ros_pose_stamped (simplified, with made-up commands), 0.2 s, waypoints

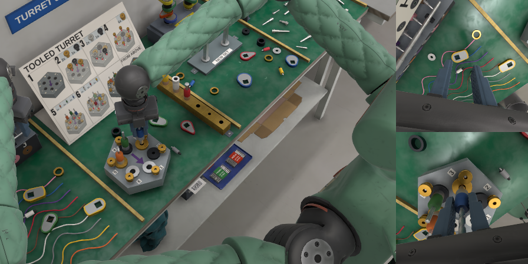R 644 242 123, 0 0 -100, -48 -88 0, 21. L 785 512 232, 0 0 -100, -82 -57 0, 29. Base. Camera -23 643 1198, 42 -40 -82, -67 -74 2
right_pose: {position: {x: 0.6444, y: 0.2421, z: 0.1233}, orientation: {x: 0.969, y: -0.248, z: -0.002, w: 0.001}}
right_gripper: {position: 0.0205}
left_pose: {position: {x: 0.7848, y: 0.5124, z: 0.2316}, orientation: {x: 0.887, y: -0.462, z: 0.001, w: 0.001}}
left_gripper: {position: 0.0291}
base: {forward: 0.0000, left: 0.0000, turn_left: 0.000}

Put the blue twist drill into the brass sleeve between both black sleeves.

right_pose: {position: {x: 0.6448, y: 0.2423, z: 0.1169}, orientation: {x: 0.969, y: -0.248, z: -0.002, w: 0.002}}
right_gripper: {position: 0.0000}
left_pose: {position: {x: 0.7848, y: 0.5127, z: 0.2314}, orientation: {x: 0.887, y: -0.462, z: 0.001, w: 0.001}}
base: {forward: 0.0001, left: -0.0001, turn_left: 0.000}
